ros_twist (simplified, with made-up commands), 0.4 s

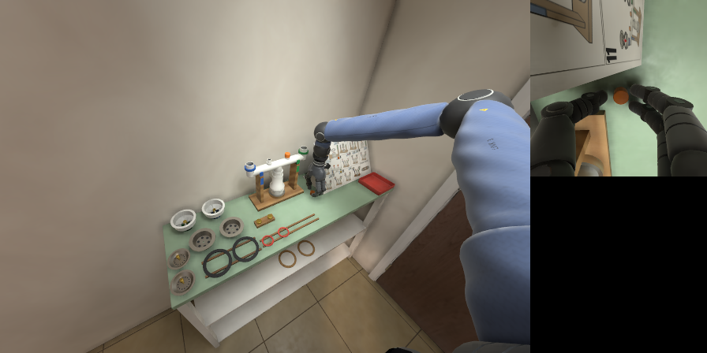R 844 -384 30, 0 0 -100, -96 -27 0, 36, tips 0 -30 176, 15 28 178, -15 29 178. Base. Head -8 38. Camera 144 -19 717, 78 -10 -62, -13 -99 0

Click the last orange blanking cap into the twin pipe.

twist: {linear: {x: 0.000, y: 0.000, z: -0.008}, angular: {x: 0.00, y: 0.00, z: 0.01}}
gripper: {position: 0.034}
thumb: {thumb_x: 0.000, thumb_y: 0.006, thumb_z: 0.001}
index: {index_x: 0.000, index_y: -0.007, index_z: 0.000}
middle: {middle_x: 0.000, middle_y: -0.005, middle_z: 0.000}
cmd_vel: {linear: {x: 0.000, y: 0.000}, angular: {z: 0.000}}
head: {pan: 0.00, tilt: 0.00}
